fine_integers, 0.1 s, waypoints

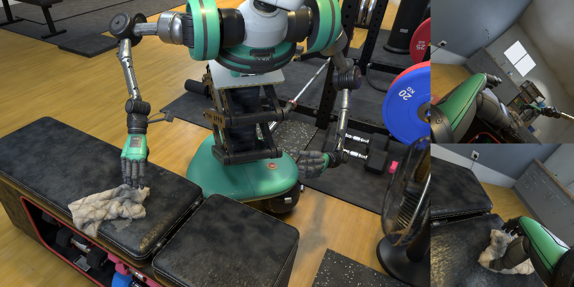R 356 -448 556, 12 -4 -99, 97 -21 13, 79, tips 15 1 125, 21 96 126, 4 95 126, -13 94 121, -28 95 107. L 389 76 568, -21 -96 17, -95 16 -29, 96, tips 15 12 123, 21 -106 124, 4 -106 125, -13 -107 122, -28 -104 102. Camera 1169 -402 1268, -78 19 -59, 23 97 1
35598,-44783,55613,23581,19093,1126,7908,1538,112,12505,2093,9576,12602,426,9464,12557,-1254,9392,12133,-2760,9492,10706,38857,7626,56808,7825,-13350,13459,9600,1506,1198,12309,2111,-10564,12424,396,-10618,12530,-1256,-10691,12154,-2813,-10437,10222

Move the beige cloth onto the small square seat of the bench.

35211,-45165,55334,20935,22733,830,6955,1542,489,12469,2085,8991,12577,428,8715,12560,-1252,8672,12132,-2759,8874,10922,38864,7645,56804,7802,-13377,13493,9600,1504,1195,12310,2112,-10563,12425,396,-10616,12531,-1257,-10692,12153,-2814,-10437,10222
